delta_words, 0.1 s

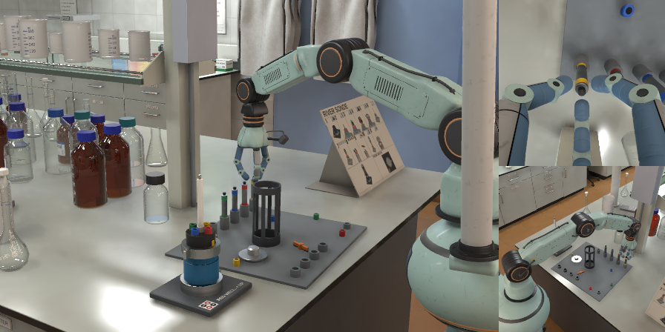R 15 532 1781, 1 100 -1, -74 0 -67, 25, tips 0 -20 147, 18 10 146, -18 10 147. Base. Camera 1446, 0 27 96, 100 -1 0

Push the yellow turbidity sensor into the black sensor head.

R down 9 tipaway 0t500500500i500500500m500500500 B500500500
